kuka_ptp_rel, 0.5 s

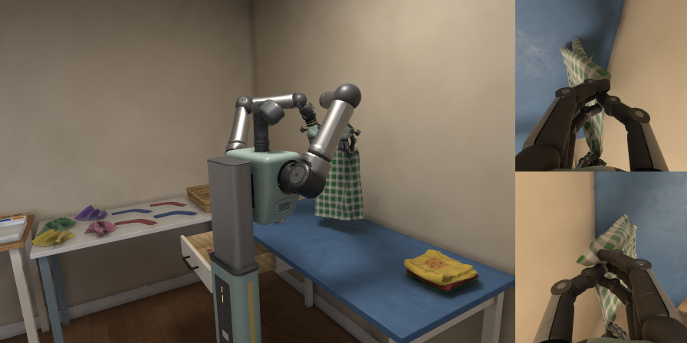R joints 148 8 -119 89 -66 34 -9, 585 -21 1292, 42 2 -91, -91 3 -42, 0, tips 0 -3 141, 23 4 144, 0 14 147, -23 0 142. L joints 152 29 -124 100 -69 30 -22, 583 173 1291, 42 -3 -91, 91 2 42, 0, tips 0 3 142, 23 3 142, 0 -14 148, -23 -4 145. Torso joints 752. Base. Camera -759 -1099 1559, 57 80 -21, 81 -59 -5

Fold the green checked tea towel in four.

R: PTP_REL {A1 -5.51, A2 -4.09, A3 -4.83, A4 -10.52, A5 4.05, A6 -4.70, A7 -4.89}
L: PTP_REL {A1 -7.90, A2 -3.18, A3 0.04, A4 -10.86, A5 2.88, A6 -6.58, A7 -5.49}
SET_torso({t1 -1.1})
